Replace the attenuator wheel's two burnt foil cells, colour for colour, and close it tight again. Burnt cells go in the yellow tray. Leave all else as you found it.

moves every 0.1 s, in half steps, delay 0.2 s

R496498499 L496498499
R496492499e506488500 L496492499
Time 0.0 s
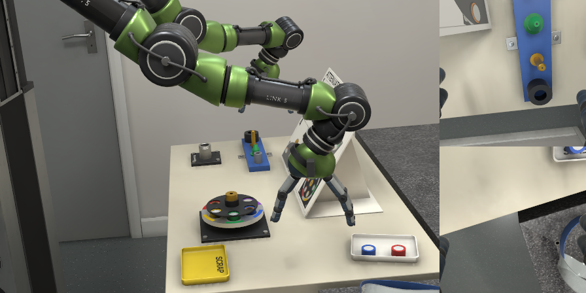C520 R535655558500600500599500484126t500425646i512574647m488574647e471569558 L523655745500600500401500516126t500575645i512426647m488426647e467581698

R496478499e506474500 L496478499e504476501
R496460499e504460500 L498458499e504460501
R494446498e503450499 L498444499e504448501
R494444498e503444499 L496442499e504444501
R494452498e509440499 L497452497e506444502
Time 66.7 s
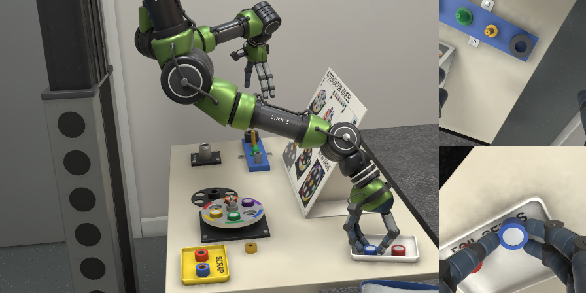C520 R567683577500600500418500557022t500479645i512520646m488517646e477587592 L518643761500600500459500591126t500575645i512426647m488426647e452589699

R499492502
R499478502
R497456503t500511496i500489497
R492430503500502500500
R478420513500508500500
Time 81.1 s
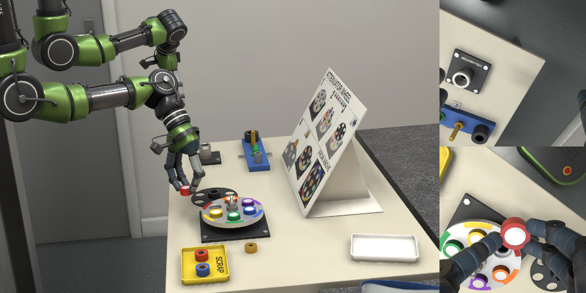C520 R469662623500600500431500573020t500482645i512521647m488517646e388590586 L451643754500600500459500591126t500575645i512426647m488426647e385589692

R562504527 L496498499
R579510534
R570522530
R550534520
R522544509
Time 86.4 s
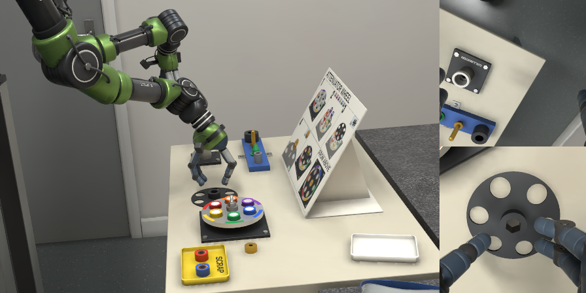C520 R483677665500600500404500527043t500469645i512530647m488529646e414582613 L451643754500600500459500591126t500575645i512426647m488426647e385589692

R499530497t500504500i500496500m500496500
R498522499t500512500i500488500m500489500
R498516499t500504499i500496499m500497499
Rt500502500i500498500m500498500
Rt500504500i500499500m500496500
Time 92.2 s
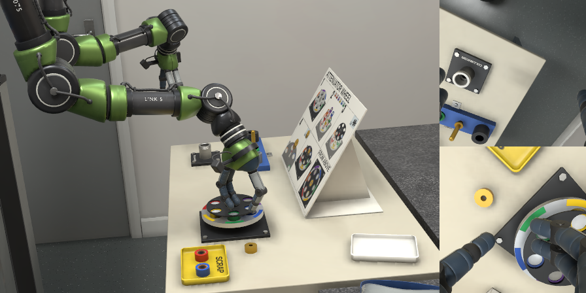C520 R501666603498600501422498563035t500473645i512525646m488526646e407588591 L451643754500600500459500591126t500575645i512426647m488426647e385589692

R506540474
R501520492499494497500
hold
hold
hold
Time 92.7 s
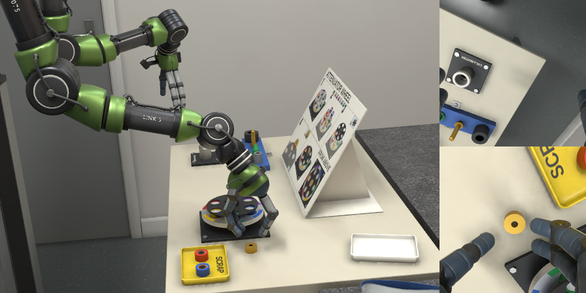C520 R504677591500600500407500537035t500473645i512525646m488526646e409588588 L451643754500600500459500591126t500575645i512426647m488426647e385589692

hold
R498508499
R497518501
R497528501
R497534501
R498534499
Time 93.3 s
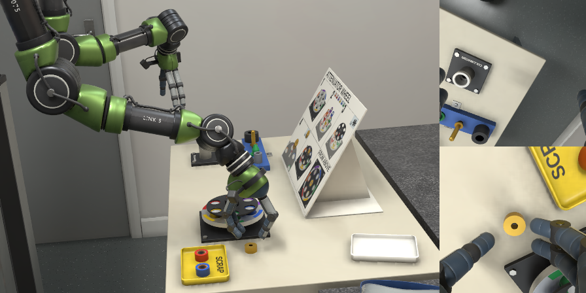C520 R504678591500600500407500537035t500473645i512525646m488526646e409587588 L451643754500600500459500591126t500575645i512426647m488426647e385589692

R498532499500498500500t500503500i500496500m500497500
R498524499t500510500i500495500m500490500
R498516499
Rt500504500i500495500m500496500
R498502499t500498500i500495500m500501500
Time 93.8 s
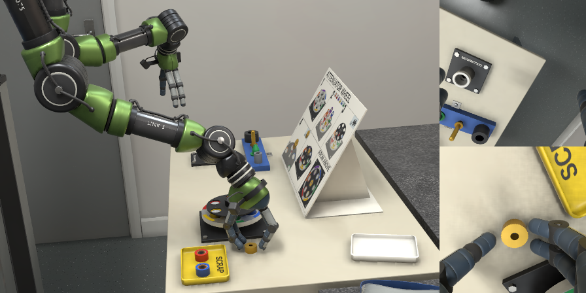C520 R504684591500600500407500537033t500474645i512524646m488525646e413587589 L451643754500600500459500591126t500575645i512426647m488426647e385589692

Rt500499500i500501500m500500501
Rt500507498i500497499m500495499
Rt500513496i500493497m500491497
Rt500514495i500490497m500489496
R498492499t500510496i500491497m500491497
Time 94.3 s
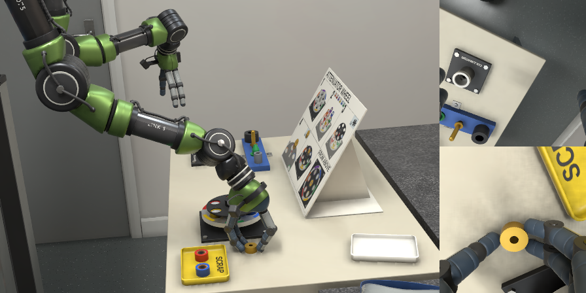C520 R504686591500600500407500537022t500480645i512520647m488519647e414586589 L451643754500600500459500591126t500575645i512426647m488426647e385589692

R498478499m500491497
R497452501
R495424507501498498500
R490404524500490500500
R483396554500478500500t500511496i500490497m500490497
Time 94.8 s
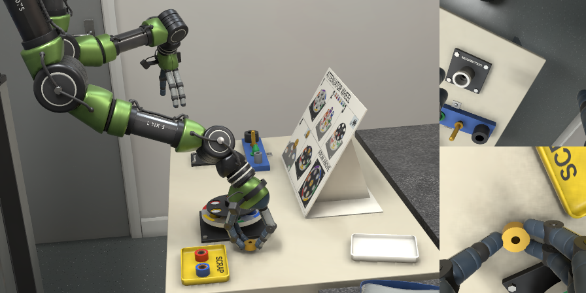C520 R504683591500600500407500537019t500483644i512519646m488518646e412587589 L451643754500600500459500591126t500575645i512426647m488426647e385589692

R473412588500462500500t500513495i500488496m500488496
R463438621500450500500t500514495i500487496m500487496
R458466634502444501500
R461486631502446501500
R467500603502458501500
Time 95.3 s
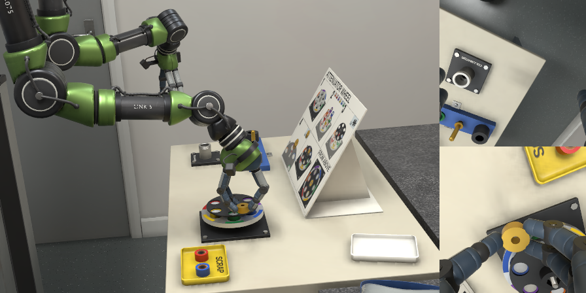C520 R501666600500600500403500523018t500483644i512519646m488517646e401589589 L451643754500600500459500591126t500575645i512426647m488426647e385589692

R479506569502472501500
R488506536502484501500
R494504515
hold
hold
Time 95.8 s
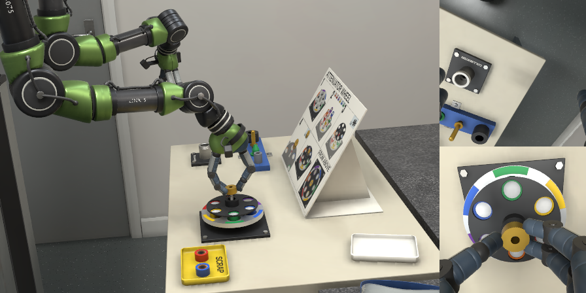C520 R495664623500600499400500492018t500483644i512518646m488517646e399589590 L451643754500600500459500591126t500575645i512426647m488426647e385589692

R498498499
hold
Rt500516494i500487495m500487495
R500500500m500486495
R500504500t500516493i500486495
R500508500
R498512499
R498512499
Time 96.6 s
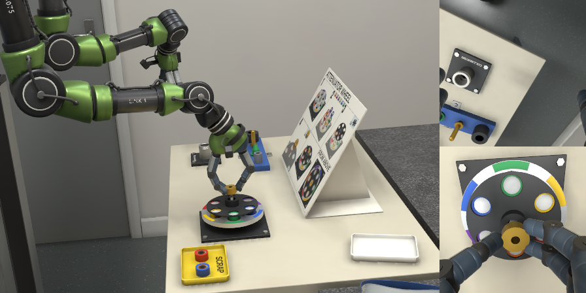C520 R495664624500600500400500490018t500483644i512518646m488517646e399589590 L451643754500600500459500591126t500575645i512426647m488426647e385589692

R498512499500506500500
R499508497500536500500
R497504497500570500500
R496500499500602500500
R496498499498626499500
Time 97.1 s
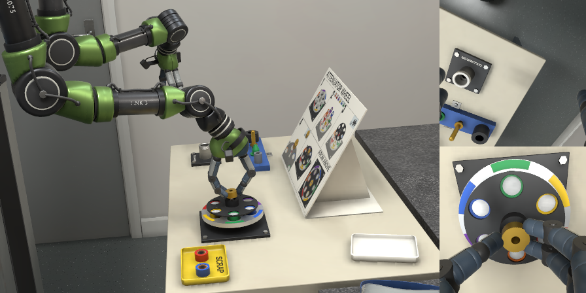C520 R495667624500600500400500492018t500483644i512519646m488517646e400589591 L451643754500600500459500591126t500575645i512426647m488426647e385589692

R496498499498642499500
R496498499498650499500
R496498499498652499500
R496498500497654501500
R496498500497654501500
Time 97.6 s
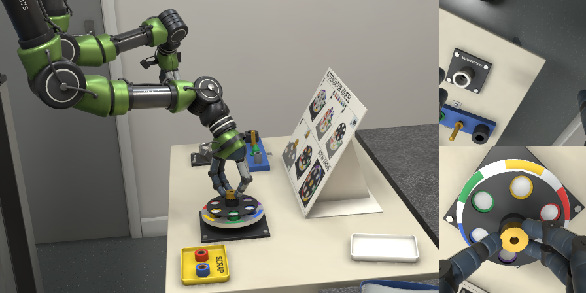C520 R495667624500600501432499573018t500482644i512517646m488516646e410587597 L451643754500600500459500591126t500575645i512426647m488426647e385589692

R495498502499654502500
R495498502499652502500
R495498502499652502500i500489496
R497498503501652503500
R496498505501652503500
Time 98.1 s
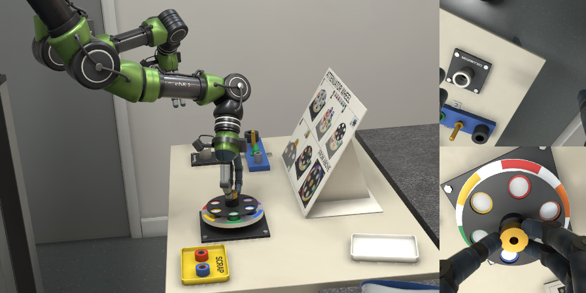C520 R494667624501600501524499597018t500482644i512517646m488516646e427579605 L451643754500600500459500591126t500575645i512426647m488426647e385589692

R496498505503654503500
R498498506503654503500
R499498504504654501500
R500498504504652501500
R500498504504652500500
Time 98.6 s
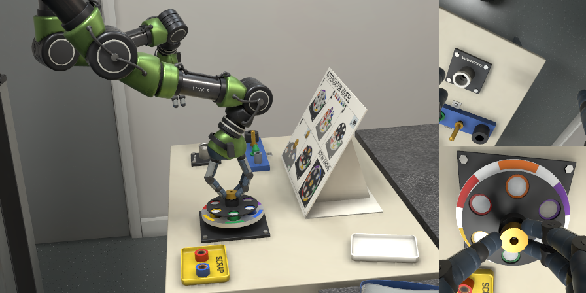C520 R494668624501600499599499513018t500482644i512517646m488516646e436575602 L451643754500600500459500591126t500575645i512426647m488426647e385589692

R500498504504654500500
R502498505503654499500
R503498503503654499500
R503498503503652499500
R502498501503652497500
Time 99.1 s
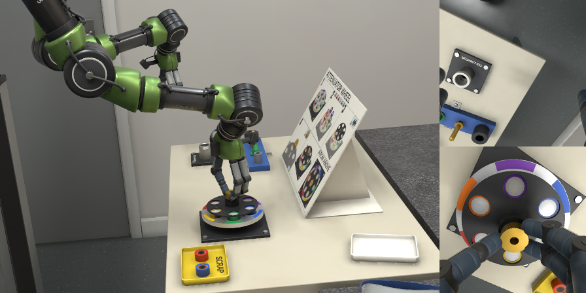C520 R494668624500600499565499424018t500482644i512517646m488516646e424582594 L451643754500600500459500591126t500575645i512426647m488426647e385589692

R502498501503648497500
R503498499501640496500
R503498499501628496500
R502498501501592496500
R502498501504552495500
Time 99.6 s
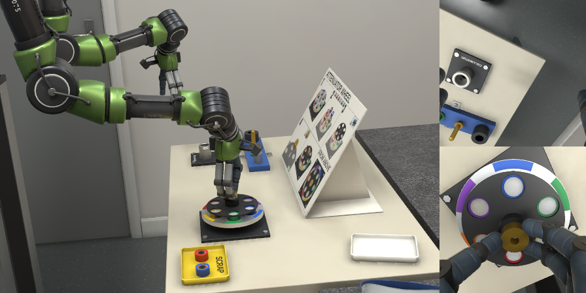C520 R494668624499600499463498407018t500482644i512518646m488517646e406588590 L451643754500600500459500591126t500575645i512426647m488426647e385589692

hold
R500498500501506498500
hold
Rt500516494i500487495m500485494
hold
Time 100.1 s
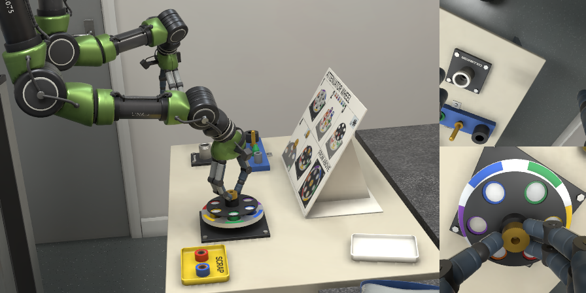C520 R495668624500600500422500438018t500483644i512518646m488517646e401589590 L451643754500600500459500591126t500575645i512426647m488426647e385589692

Rt500510497i500492498m500491497
R498496499500502500500t500501500i500498500m500498500
R498496499500490500500t500499500i500501500m500501500
R496496499499454502500t500497500i500502500m500502500
R496498499499416502500t500496499i500503499m500503499
R496498500500384500500t500494500i500505500m500506500
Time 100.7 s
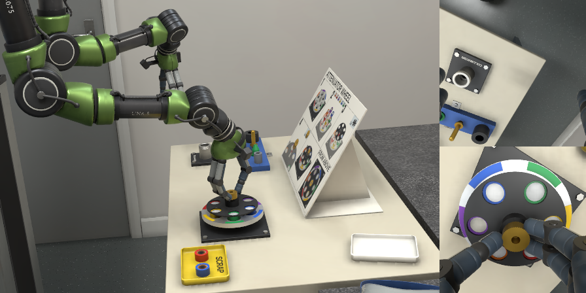C520 R495667624500600500421500438020t500482645i512519647m488519647e401589590 L451643754500600500459500591126t500575645i512426647m488426647e385589692

R497498501502368501500t500493500m500506500
R497498501502360501500t500495501
R497498501504356501500
R496498500501356503500i500501500
R496498500501356503500
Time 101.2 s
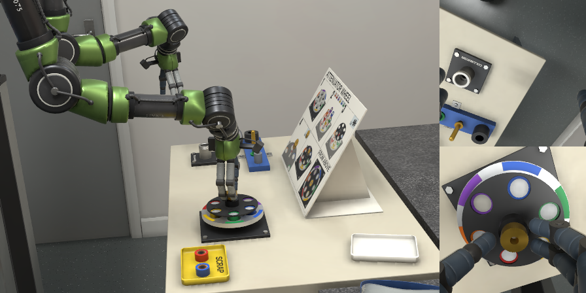C520 R494667624500600499487499401034t500474645i512525646m488525647e411587591 L451643754500600500459500591126t500575645i512426647m488426647e385589692

R496498499501356503500
R494498498499356504500
R494496498499356504500
R494496498497356503500
R495496496499356502500
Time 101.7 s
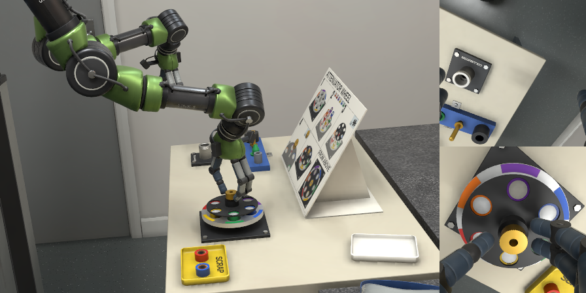C520 R494667624501600500578499438036t500473645i512526646m488526647e429580595 L451643754500600500459500591126t500575645i512426647m488426647e385589692

R495498496497356501500
R495498496497354501500
R497498497497354501500
R497498497497356501500
R499498497496356499500
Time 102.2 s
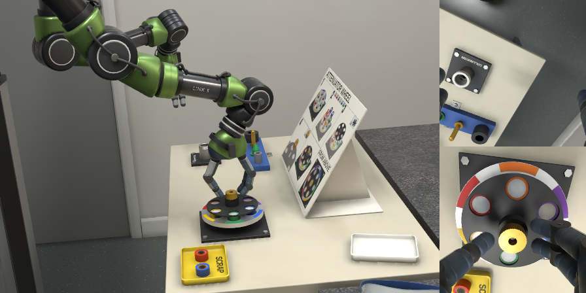C520 R494667624501600501593499536036t500473645i512526646m488526647e436575603 L451643754500600500459500591126t500575645i512426647m488426647e385589692

R499498497496356499500
R499498497498356499500
R499498497498356499500
R499498497499356497500
R499500497499356497500
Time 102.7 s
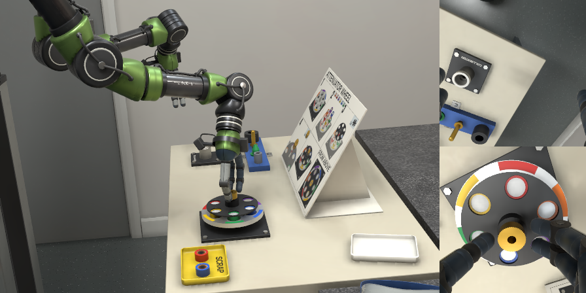C520 R494667624499600501516499599036t500473645i512526646m488526647e425580604 L451643754500600500459500591126t500575645i512426647m488426647e385589692

R499500497500356496500t500503500i500497500m500496500
R500498500501354496500t500510500i500490500m500495500
R500498500501356496500i500495500m500495500
R499498502501366496500t500504500i500495500m500495500
R499498502501376496500t500499500i500496500m500495500
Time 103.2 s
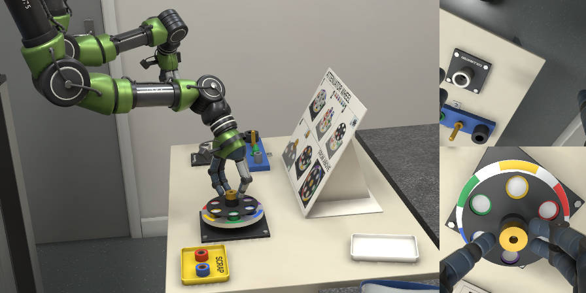C520 R495667624498600500423499564030t500476645i512523647m488524647e408587596 L451643754500600500459500591126t500575645i512426647m488426647e385589692

R499498502503396497500t500502500i500499500m500499500
R500498500503430497500t500510497i500494498m500495498
R501498498501476496500t500518493i500489496m500490496
R499498497501532498500t500520491i500485494m500487495
R498498499500574500500t500518492i500485494
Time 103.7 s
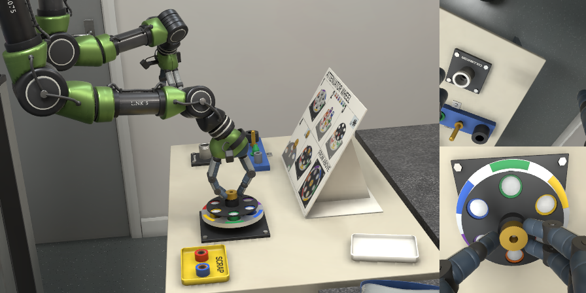C520 R495667624499600499401499486021t500480646i512519647m488518646e400589591 L451643754500600500459500591126t500575645i512426647m488426647e385589692

R496498499500608500500t500516494i500486495m500489496
R496498499500630500500t500518493i500485495m500488496
R497498497499646497500
R496498499499654497500
R496498499498656499500
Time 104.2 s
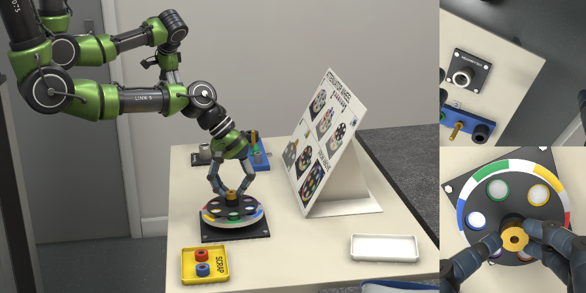C520 R495667624498600500406498533018t500482645i512517646m488517646e404588593 L451643754500600500459500591126t500575645i512426647m488426647e385589692

R496498499498656499500
R496498500497656501500
R496498500497656501500
R496498500499656504500
R495498502499656504500
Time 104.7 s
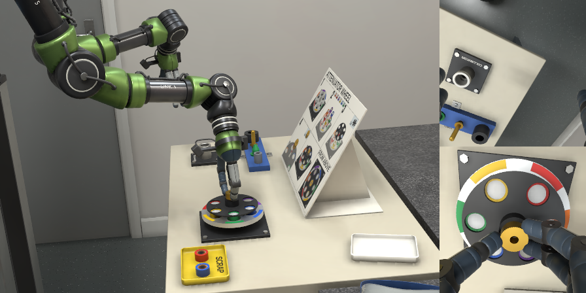C520 R494668623501600501487499599018t500482645i512517646m488516646e419583602 L451643754500600500459500591126t500575645i512426647m488426647e385589692

R495498502499656504500
R497496503499656502500
R497498503501656503500
R497498503502656501500
R499498504502656501500
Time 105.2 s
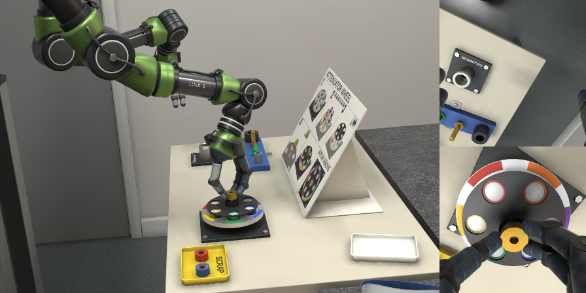C520 R494668624501600500583499556018t500482645i512517646m488516646e435575605 L451643754500600500459500591126t500575645i512426647m488426647e385589692

R499498504502656501500
R500498504502656501500
R500498504504656501500
R501498503504656501500
R501498503503656499500
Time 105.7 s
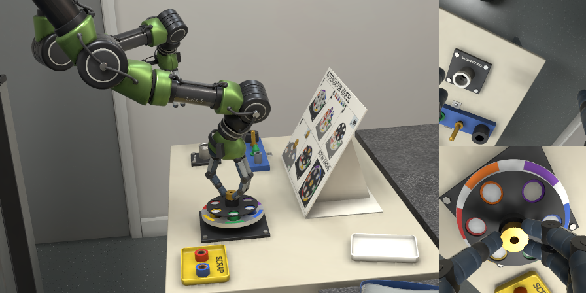C520 R494668624501600499587499450018t500482645i512517646m488517646e431579597 L451643754500600500459500591126t500575645i512426647m488426647e385589692

R501498503503656499500
R502498501503656499500
R502498501503652497500
R502498501501640496500
R502498501501624496500
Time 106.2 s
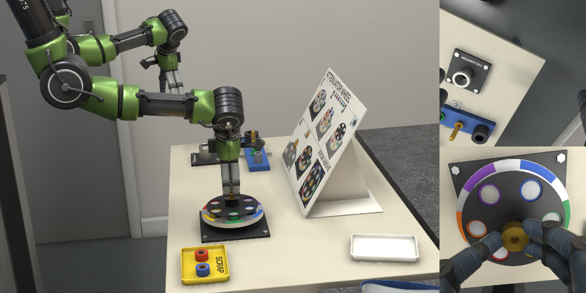C520 R494668624499600499493499400018t500482645i512517646m488517646e413587591 L451643754500600500459500591126t500575645i512426647m488426647e385589692

R502496501503586497500
Rt500515494i500487495m500491497
Rt500511496i500489496m500493498
Rm500492497
Rt500513495i500487495m500490497
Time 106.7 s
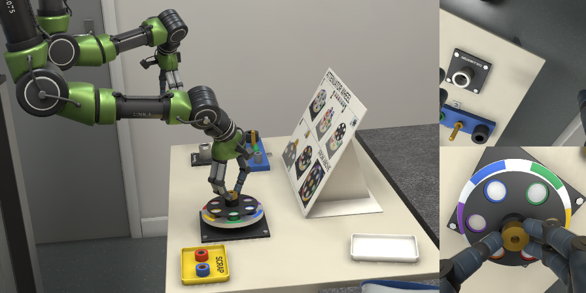C520 R495668624499600500425500434018t500483645i512518647m488517646e402589590 L451643754500600500459500591126t500575645i512426647m488426647e385589692

Rt500515494i500485494m500488496
R500498500500502500500t500508497i500492497m500494498
R498498499500504500500t500499500i500500501m500500501
R498498499500484500500t500498500i500502500m500502500
R498498499498446499500t500497500i500503500m500503500
R496500500500410500500t500497500i500503499m500504499
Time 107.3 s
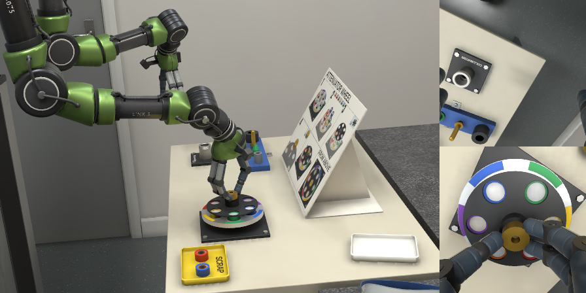C520 R495668624500600500423500437019t500482645i512519647m488518646e401589590 L451643754500600500459500591126t500575645i512426647m488426647e385589692

R496500500500380500500t500493500i500506500m500506500
R497498501502362501500i500505500
R497498501502350501500
R497496501502346501500
R496498500501344503500
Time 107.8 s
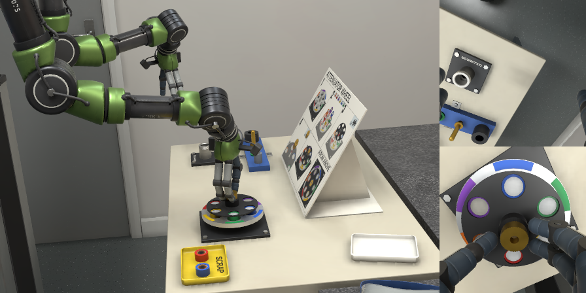C520 R494668624500600499473499404032t500475645i512525647m488524646e408588590 L451643754500600500459500591126t500575645i512426647m488426647e385589692

R496496499501346503500
R494498498501346503500
R494496498499346504500
R494498498499344504500
R495496496497344503500
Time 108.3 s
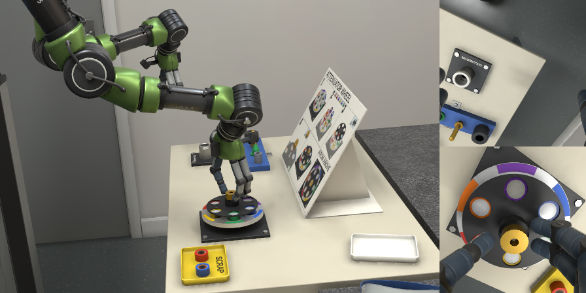C520 R494668624501600500566499425035t500473645i512526647m488525647e428581595 L451643754500600500459500591126t500575645i512426647m488426647e385589692

R495496496497346501500
R495496496497346501500
R497498497497346501500
R500498496496344500500
R500498496496344499500
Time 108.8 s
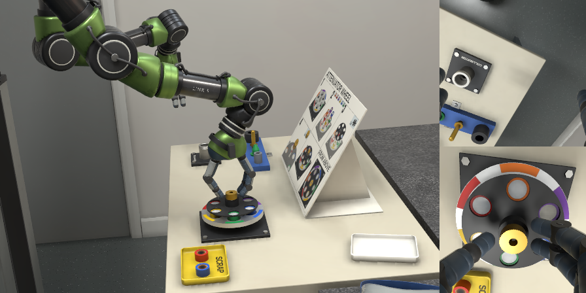C520 R494668624501600502593499537035t500473645i512526647m488525647e436575603 L451643754500600500459500591126t500575645i512426647m488426647e385589692

R500498496496344499500
R500498496497344497500
R500498496497344497500
R499498497499344497500
R501498498499346497500t500503500i500496500m500497500
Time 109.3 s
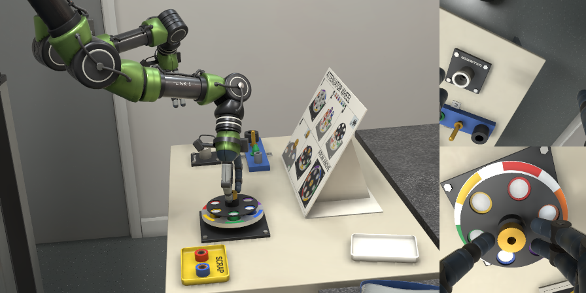C520 R494668624499600501519499598035t500473645i512526647m488525647e424581604 L451643754500600500459500591126t500575645i512426647m488426647e385589692

R501498498500346496500t500510500i500494500m500495500
R500498500501346496500t500506500
R500498500502358494500t500504500i500494500m500495500
R500498500502372494500t500499500i500494500m500495500
R502496501502390494500t500501500i500498500m500498500
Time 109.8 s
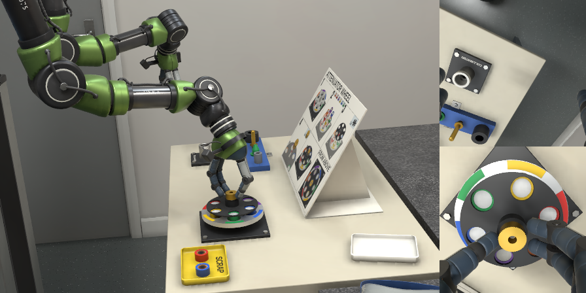C520 R494668624497600500414498551026t500478646i512522647m488522647e407588595 L451643754500600500459500591126t500575645i512426647m488426647e385589692

R502496501502424494500t500506498i500497498m500498499
R503496499501464496500t500514495i500492496m500493497
R499498497501520498500t500519492i500486494m500488495
R499498497500564500500t500511496i500490497m500492497
R498498499500596500500t500511496i500490497
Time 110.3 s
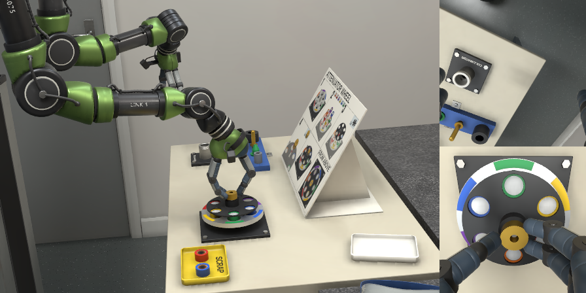C520 R495667624499600500401499483020t500481645i512519646m488518646e400589591 L451643754500600500459500591126t500575645i512426647m488426647e385589692

R497498497500622500500t500512495i500489496m500491497
R497498497499640497500t500515495i500487496m500490497
R497498497498650499500t500517493i500486495m500488496
R496498499496654499500
R496498499497656501500m500489496
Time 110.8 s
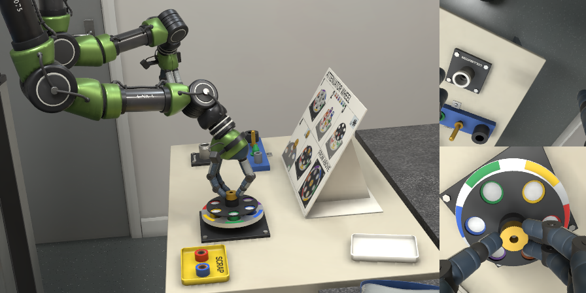C520 R495668624499600501412498547018t500482644i512517646m488516645e405588594 L451643754500600500459500591126t500575645i512426647m488426647e385589692

R494498498497656501500
R494498500499656502500
R494498500499654502500
R495498502499654504500
R495498502500654504500
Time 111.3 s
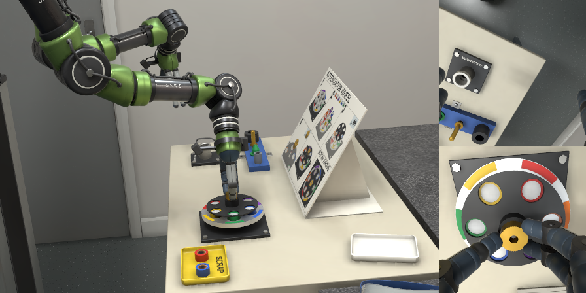C520 R495668624501600501503499600018t500482644i512517646m488516645e422582603 L451643754500600500459500591126t500575645i512426647m488426647e385589692

R495498502501656503500
R495498502501656503500
R496498505501656503500
R496498505503654503500
R498498506504654501500
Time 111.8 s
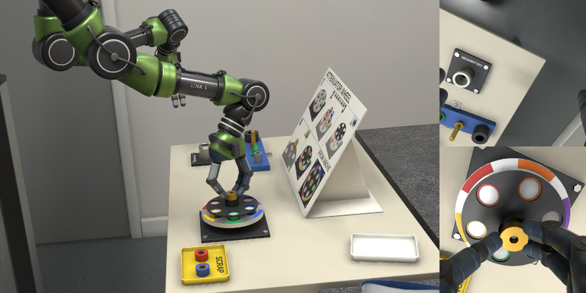C520 R494668623501600500586499552018t500482644i512517646m488516645e436575604 L451643754500600500459500591126t500575645i512426647m488426647e385589692

R499498504504654500500
R500498504503656499500
R500498504503656499500
R500498504503656499500
R501498503503654499500
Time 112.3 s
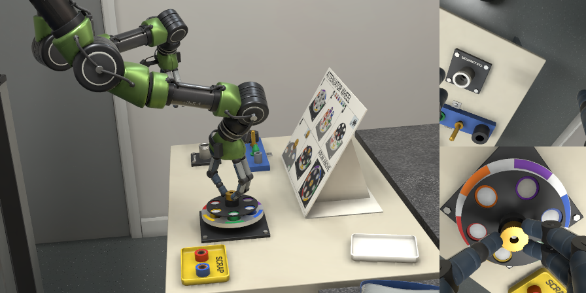C520 R494668624500600499578499437018t500482644i512517646m488516645e429580595 L451643754500600500459500591126t500575645i512426647m488426647e385589692

R502498501503654499500
R502498501503652499500
R502498501501642496500
R502498501501632496500
R502498501501598496500
